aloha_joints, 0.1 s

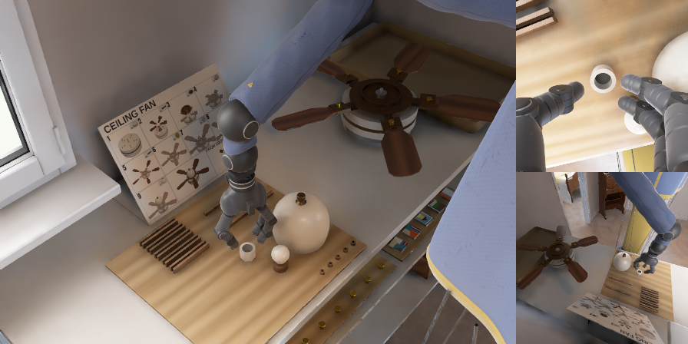R joints 89 -10 -124 86 -56 2 -75, 623 251 891, -1 0 -100, -14 -99 0, 44, tips 0 -34 177, 15 32 178, -15 33 178. Torso joints 915. Base. Camera -250 747 1996, 64 -39 -66, -55 -84 -3
[1.554, -0.181, -2.169, 1.500, -0.978, 0.027, -1.307, 0.29, 0.000, -0.034, 0.177, 0.015, 0.032, 0.178, -0.015, 0.033, 0.178, 0.915, 0.000, 0.000, 0.000]

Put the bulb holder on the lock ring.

[1.542, -0.173, -2.159, 1.500, -0.987, 0.010, -1.312, 0.29, 0.000, -0.034, 0.177, 0.015, 0.033, 0.178, -0.015, 0.033, 0.178, 0.914, 0.000, 0.000, 0.000]
